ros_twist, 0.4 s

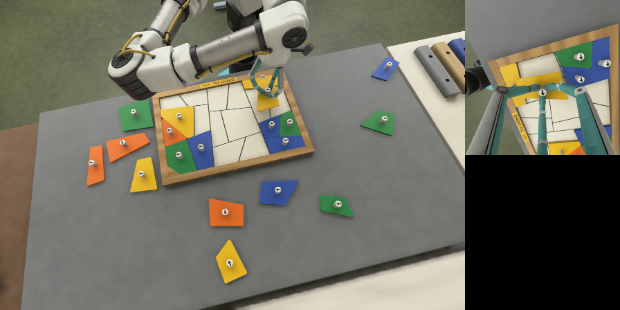R 409 -217 69, -1 -1 -100, 37 -93 1, 10, tips 0 -11 199, 10 6 199, -11 6 199. Base. Camera 743 -565 700, -33 20 -92, 58 81 -4

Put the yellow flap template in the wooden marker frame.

twist: {linear: {x: 0.022, y: 0.045, z: -0.053}, angular: {x: -0.02, y: 0.00, z: 0.11}}
gripper: {position: 0.000}
thumb: {thumb_x: 0.000, thumb_y: 0.000, thumb_z: 0.000}
index: {index_x: 0.000, index_y: 0.000, index_z: 0.000}
middle: {middle_x: 0.000, middle_y: 0.000, middle_z: 0.000}
cmd_vel: {linear: {x: 0.000, y: 0.000}, angular: {z: 0.000}}
